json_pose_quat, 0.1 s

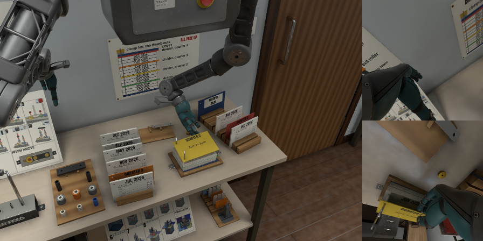R 112 -143 92, -99 -8 -9, 11 -33 -94, 13, tips 15 33 124, 24 60 125, 7 62 125, -10 41 65. L 284 348 295, 0 0 -100, -100 0 0, 96, tips 15 12 123, 21 -106 124, 4 -106 125, -13 -107 122. Base. Camera -777 295 915, 73 -31 -61, -39 -92 0
{"right": {"position": [0.112, -0.143, 0.092], "rotation": [0.365, -0.587, -0.448, 0.568], "gripper": 0.013, "thumb": [0.015, 0.033, 0.124], "index": [0.024, 0.060, 0.125], "middle": [0.007, 0.062, 0.125], "ring": [-0.010, 0.041, 0.065]}, "left": {"position": [0.284, 0.348, 0.295], "rotation": [0.000, -0.707, 0.707, 0.000], "gripper": 0.096, "thumb": [0.015, 0.012, 0.123], "index": [0.021, -0.106, 0.124], "middle": [0.004, -0.106, 0.125], "ring": [-0.013, -0.107, 0.122]}, "base": [0.000, 0.000, 0.000]}

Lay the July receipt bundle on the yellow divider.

{"right": {"position": [0.130, -0.143, 0.105], "rotation": [0.364, -0.587, -0.447, 0.568], "thumb": [0.016, 0.033, 0.124], "index": [0.024, 0.061, 0.125], "middle": [0.006, 0.061, 0.125]}, "left": {"position": [0.284, 0.347, 0.295]}}
